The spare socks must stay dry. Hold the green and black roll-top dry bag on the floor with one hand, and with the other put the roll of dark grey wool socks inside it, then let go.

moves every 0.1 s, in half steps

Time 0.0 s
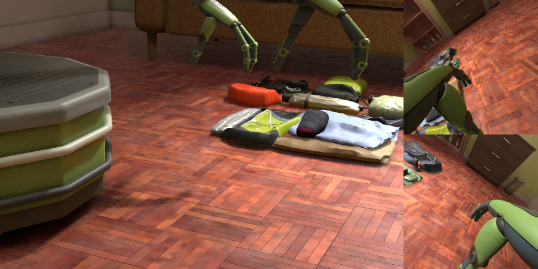C517 R552554540500600500593500463118t515472641i523610644m506610644e462428551 L514574651500600500407500537118t515527641i523390644m506390644e496426684

R498498501 L500498500
R498504501 L500502500
R498516499e501520498 L500516500e500520500
R499534498e501538498 L498534501e500538500
R499552498e502556499 L498552501e502556499
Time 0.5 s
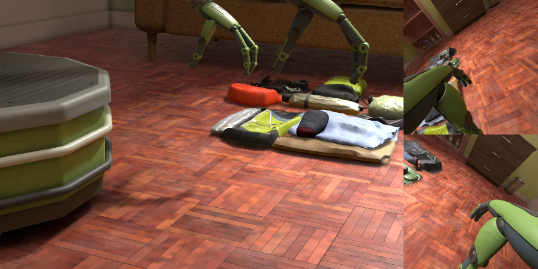C517 R552557540500600500593500463118t515472641i523610644m506610644e462431551 L514577651500600500407500537118t515527641i523390644m506390644e496429684

R500560500e503564503 L498560501e504564501
R498558501e501560504 L499558498e504562501
R498552501e501556502 L499552498e502556499
R500546500e499550498 L499546498e500550500
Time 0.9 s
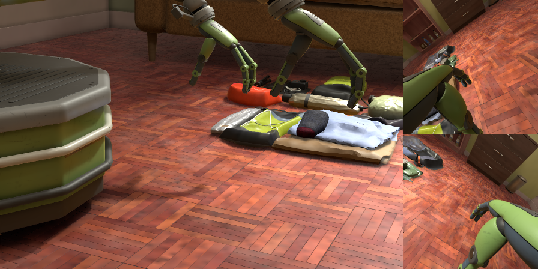C517 R551567540500600500593500463118t515472641i523610644m506610644e463441552 L514588651500600500407500537118t515527641i523390644m506390644e496440684

R500536500e500542492 L500536500e496540499
R500520500e500526492 L498522501e496524499
Re499512496
R498500499
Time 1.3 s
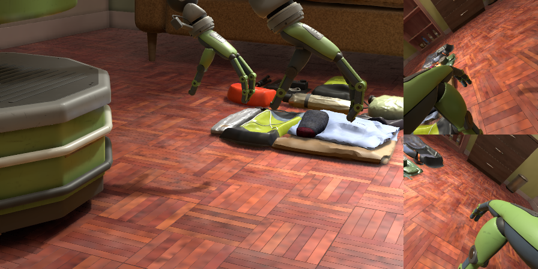C517 R552572540500600500593500463118t515472641i523610644m506610644e462446551 L514593651500600500407500537118t515527641i523390644m506390644e496445684

hold
hold
L500498500
Rt500502501i500498500m500498500 Lt500498501i500502500m500502500
R494500493500496500500t500507502i500492500m500492500 L502500501500496500500t500493502i500508500m500508500
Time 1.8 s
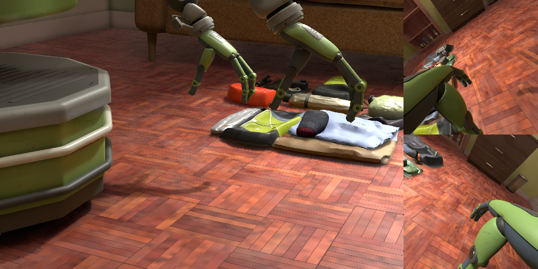C517 R552572540500600500593500463118t515473641i523610644m506610644e462447551 L514593651500600500407500537118t515527641i523390644m506390644e496445684

R487502485500492500500t500511502i500488500m500488500 L504502507500492500500t500489502i500512500m500512500
R473508470500484500500t500510502i500488500m500488500 L510506514500482500500t500490502i500512500m500512500
R461512455500474500500t500508502i500488500m500488500e479534589 L514510521500474500500t500492502i500512500m500512500
R447514438500466500500t500510500i500489500m500489500e476552600 L518514528500464500500t500490500i500512500m500512500
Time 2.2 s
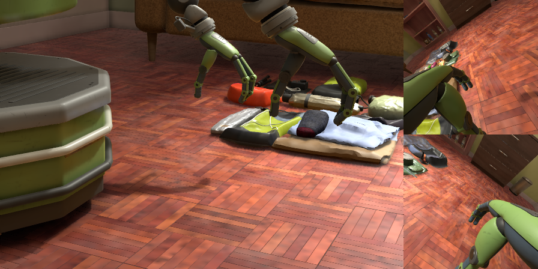C517 R548574536500600500596500471095t515485644i523594644m506595644e461448559 L515594653500600500404500528095t515515644i523406644m506405644e496446684

R440510427500460500500i500495500m500495500e483556575 L519516532502460499500i500505500m500505500
R437510422499458498500t500505499i500497500m500496500e497548534 L522518535502456499500i500504500m500505500
R436512420501456498500t499502504i500497500e508536500 L524518535501454498500t499497503m500501500
R434514421501456498500t500510500i499489499m500494499e518532476 L525520537499454498500t500489502i499510499m500505499
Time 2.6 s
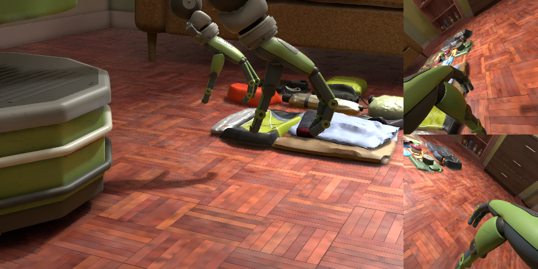C517 R537576523500600500600500496082t515491646i523588644m506588644e459457568 L519597659500600500400500503082t515509646i523413644m506413644e498449683

R434516419502456499500t500496499i500499500m500499500e524526458 L522520535500454500500t500504500i500501500m500501500
R432516419500456500500t500497496i500503500m500501500e526530451 L525518537502454499500t500503496
R433516421500454500500t500497497e529528438 L524518535502456499500
R433516421500454500500e527528434 L524518535502456499500
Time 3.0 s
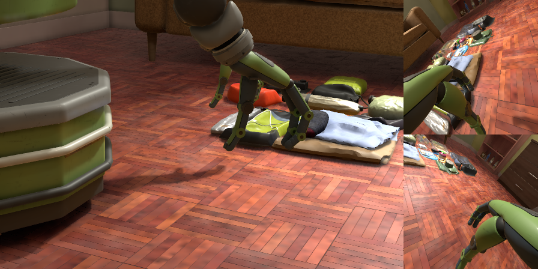C517 R525579509501600500597499523081t515490644i523586644m506587643e463462560 L524601665500600500403500475081t515510644i523414644m506414644e500453681

R433516421501456502500t500503500e526528430 L523518537500454500500t500498500
R434518419501456502500t500501500i500499500m500499500e526532422 L522518535500454500500t500497501i500502500m500501500
R434518419501456502500t500513503i500490499m500495499e524536421 L523520537500454500500t500485504i499510499m500505499
R434518419502456499500t500500499i500501500m500501500e521536417 L524518535502454499500t500499500i500501500m500501500
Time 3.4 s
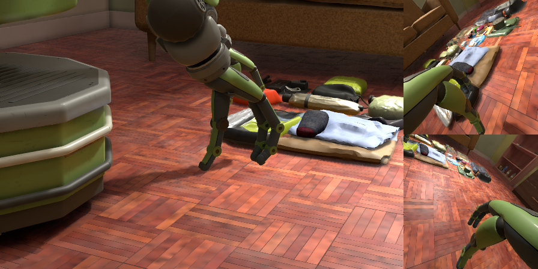C517 R515582497500600500589500545078t515493644i523586644m506587643e467467548 L527604671500600499412499453076t515506644i523416644m506415644e501456680

R434516421502456499500t500499499e517538419 L525518537502454499500t500501499i500496500m500498500
R438514426500460500500m500503501e513536426 L524518535502456499500
R446512434500464500500e509536435 L525518537500456500500
R459510451500472500500 L525518537500456500500
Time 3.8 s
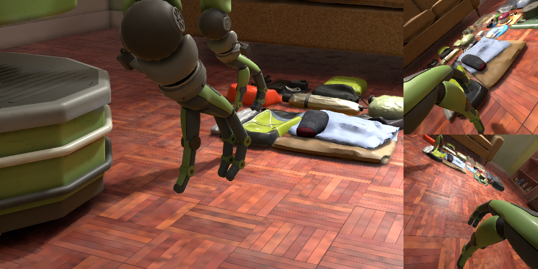C517 R503585484501600500575500567077t515496644i523587644m506588644e470473535 L532608677500600500428500430075t515504644i523414644m506414643e503460677

R472506466501482502500 L523518537502454499500
R484504481501490502500 L522518533502458499500
L521514530502462499500
L516510520500472500500
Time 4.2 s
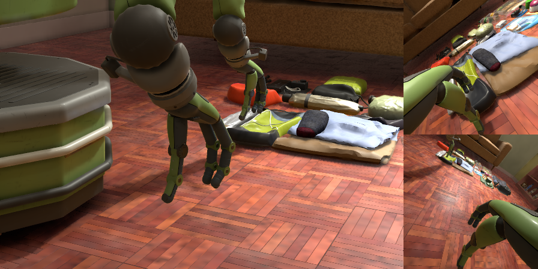C517 R498586478500600500566500575077t515496644i523588644m506588644e470475530 L536612684500600500452500412075t515504644i523414644m506414643e505464675

L511506516500480500500
hold
L501500504
hold
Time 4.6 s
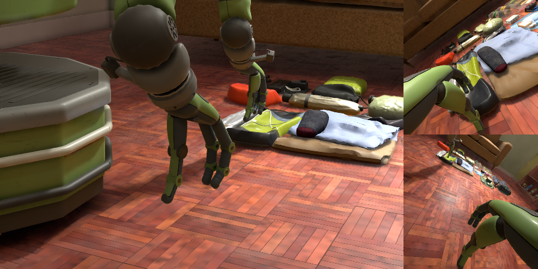C517 R498586478500600500566500575077t515496644i523588644m506588644e470475530 L538613686500600500460500408075t515504644i523414644m506414643e505465674

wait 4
L500496500
L500494500
hold
hold
hold
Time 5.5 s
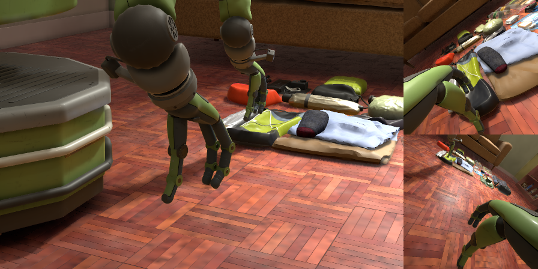C517 R499586478500600500567500575077t515496644i523588644m506588644e470475530 L538613686500600500460500409075t515504644i523414644m506414643e505465674

L501510502e500518506
L502524506
L503546512501498498500
L505560517
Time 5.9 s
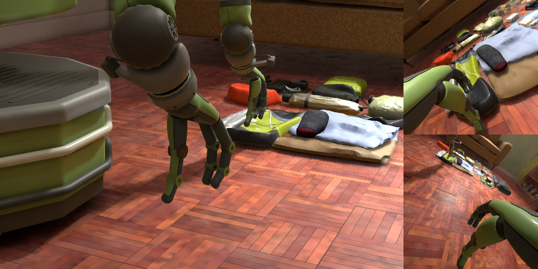C517 R499586478500600500567500575077t515496644i523588644m506588644e470475530 L539618687500600500460500408075t515504644i523414644m506414643e505469675

L503568518
L504564513
L504552505
L502540501
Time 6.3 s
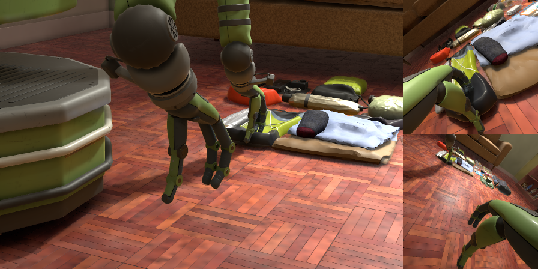C517 R499586478500600500567500575077t515496644i523588644m506588644e470475530 L539629689500600500460500408075t515504644i523414644m506414643e506481675

L500528500
L498518501
hold
hold
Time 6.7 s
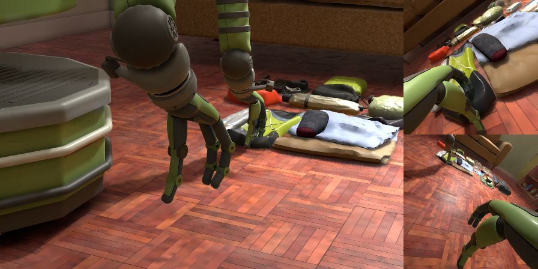C517 R499586478500600500567500575077t515496644i523588644m506588644e470475530 L539633689501600500460501408075t515504644i523414644m506414643e506485674

L500498500
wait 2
Lt500495501i500505500m500505500
hold
Lt500495501i500505500m500505500
Lt500495501i500505500m500505500
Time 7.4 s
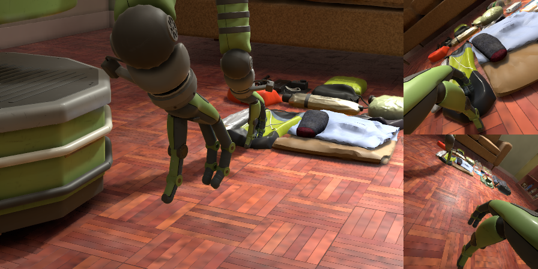C517 R499586478500600500567500575077t515496644i523588644m506588644e470475530 L539633689501600500460501408066t515499645i523419644m506419643e506485674

Lt500495500i500505500m500505500
Lt500496500i500505500m500505500
Lt500495500i500505500m500505500
Lt500495500i500505500m500505500
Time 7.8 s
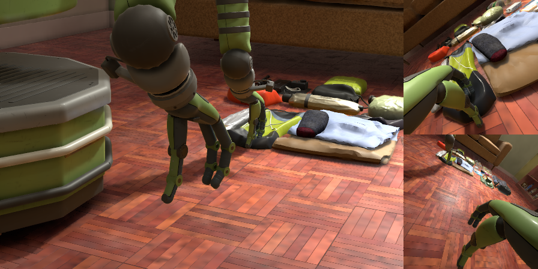C517 R499586478500600500567500575077t515496644i523588644m506588644e470475530 L539633689501600500460501408052t515492646i523425644m506425643e506485674

Lt500495500i500505500m500505500
Lt500495500i500505500m500505500
Lt500495500i500505500m500505500
Lt499495500i500505500m500505500
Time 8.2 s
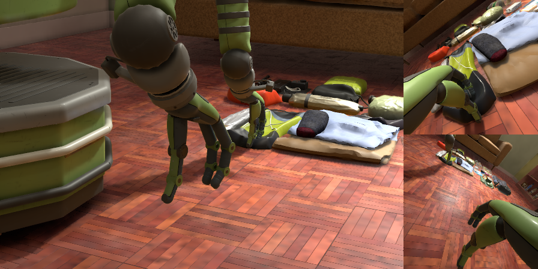C517 R499586478500600500567500575077t515496644i523588644m506588644e470475530 L539633689501600500460501408038t515484646i523431644m506432643e506485674

Lt499495500i500505500m500505500
Lt500495500i500505500m500505500
Lt500495500i500505500m500505500
Lt500495500i500505500m500505500
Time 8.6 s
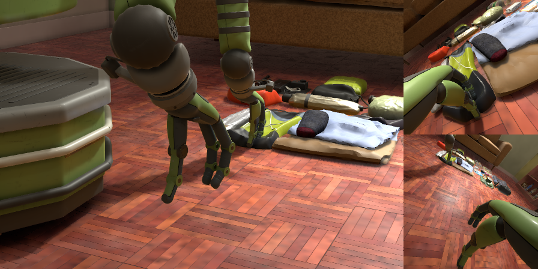C517 R499586478500600500567500575077t515496644i523588644m506588644e470475530 L539633689501600500460501408026t515478647i523438644m506438643e506485674

Lt500495500i500505500m500505500
Lt500495500i500505500m500505500
Lt500495500i500505500m500505500
Lt500495500i500505500m500505500
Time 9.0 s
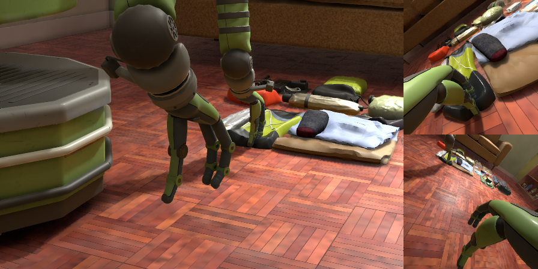C517 R499586478500600500567500575077t515496644i523588644m506588644e470475530 L539633689501600500460501408015t515473647i523444644m506444644e506485674

Li500505500m500505500
Lt500496500i500505500m500505500
Li500505500m500505500
Lt500496500i500506500m500505500
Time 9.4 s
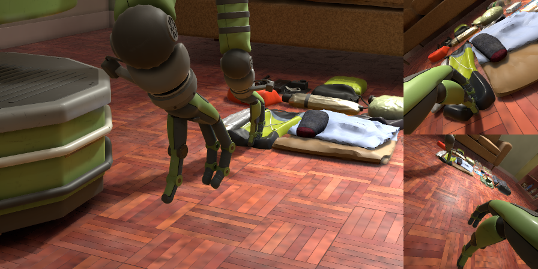C517 R499586478500600500567500575077t515496644i523588644m506588644e470475530 L539633689501600500460501408006t515471647i523449645m506450644e506485674

Lt500496499i500507499m500505500
Li500507499m500505500
Lt500495500i500507499m500505500
Lt500499500i499503499m500501499
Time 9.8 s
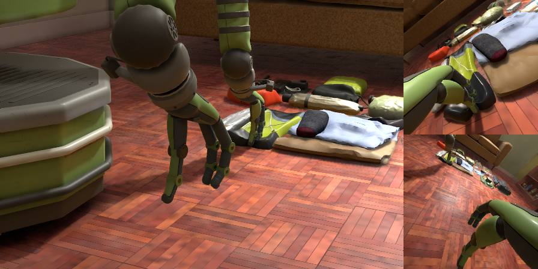C517 R499586478500600500567500575077t515496644i523588644m506588644e470475530 L539632689501600500460501408001t515470646i524454645m506455645e506485674

Lt501484499i497510495m500505497
Lt502468495i494517490m500509494
Lt504457492i493523487m499512493
Li495523487
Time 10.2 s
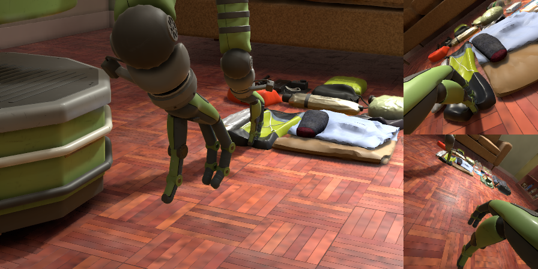C517 R499586478500600500567500575077t515496644i523588644m506588644e470475530 L539633689501600500460501408000t514468646i520454644m506455644e506485674

Li497523486
hold
hold
L497498497
L493494491
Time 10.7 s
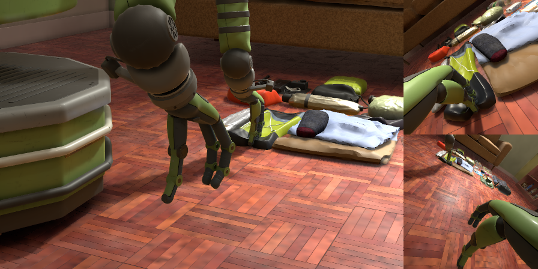C517 R499586478500600500567500575077t515496644i523588644m506588644e470475530 L539632689501600500460501408000t514467646i522455644m505455644e506485674

L488490478498502501500
L480486466
L472486450496500501500e504486493
L466488437495500504500e503488495
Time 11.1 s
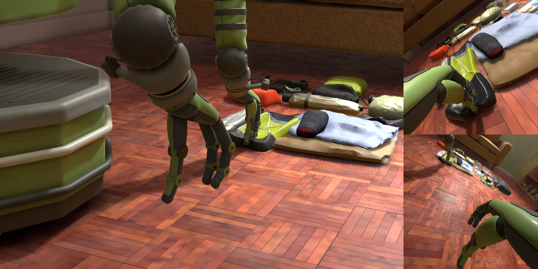C517 R499586478500600500567500575077t515496644i523588644m506588644e470475530 L535631683500600499460499408000t514467646i522454644m505455644e506483674

L461492428493500504500e506490486
L458494422493500504500e507494481
L455496419490500503500
L454496417491500505500
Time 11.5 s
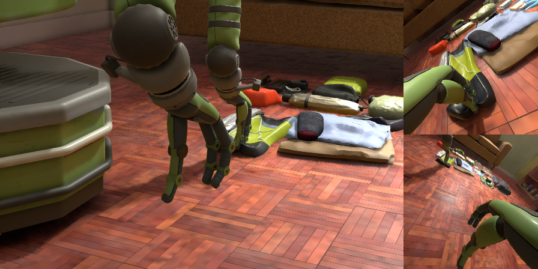C517 R499586478500600500567500575077t515496644i523588644m506588644e470475530 L527630669498600494460494409000t514467646i522454644m505455644e507481671

L456500417491500505500
L458498414491500505500
L458498414491500505500e507510479
L458498416490500503500e507508479
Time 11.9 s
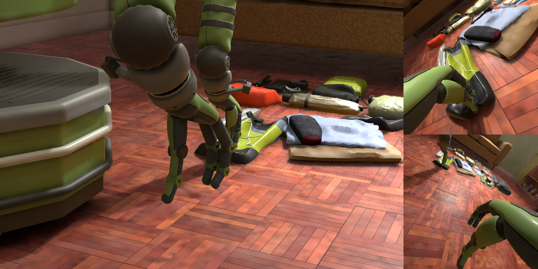C517 R499586478500600500567500575077t515496644i523588644m506588644e470475530 L520630654495599489460488409000t514467646i522454644m505455644e509481667

L464498421490500503500e507508479
L469498434492500502500e505508482
L478498450495500504500
L482498466
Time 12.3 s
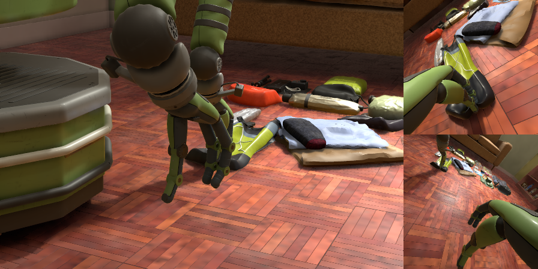C517 R499586478500600500567500575077t515496644i523588644m506588644e470475530 L514630643493599485461483410000t514467647i522454644m505455644e510483664

L491498482
L496498493498502501500
hold
hold
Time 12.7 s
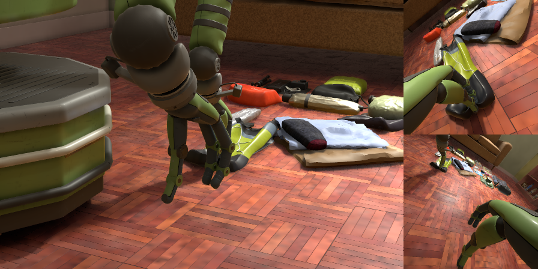C517 R499586478500600500567500575077t515496644i523588644m506588644e470475530 L513630642493598484460483410000t514467647i522454644m505455644e510483663

hold
L497498490
L492498479498498501500
L486498456494500502500
